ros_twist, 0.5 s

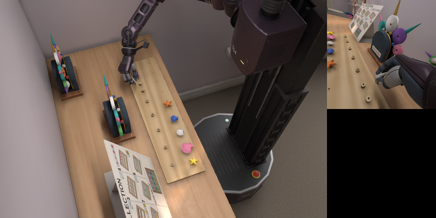R 465 -224 78, -20 38 -90, 79 61 9, 6, tips 11 31 104, 21 49 106, 5 49 105, -9 36 47, -18 35 43. Base. Camera 641 646 1215, -18 -51 -84, -94 34 0

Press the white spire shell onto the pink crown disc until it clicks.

twist: {linear: {x: 0.064, y: 0.013, z: 0.019}, angular: {x: 0.42, y: 0.31, z: -0.41}}
gripper: {position: 0.000}
thumb: {thumb_x: 0.002, thumb_y: -0.001, thumb_z: 0.000}
index: {index_x: -0.001, index_y: -0.002, index_z: -0.002}
middle: {middle_x: 0.000, middle_y: 0.000, middle_z: 0.000}
ring: {ring_x: 0.000, ring_y: 0.000, ring_z: 0.000}
little: {little_x: 0.000, little_y: 0.000, little_z: 0.000}
cmd_vel: {linear: {x: 0.000, y: 0.000}, angular: {z: 0.000}}
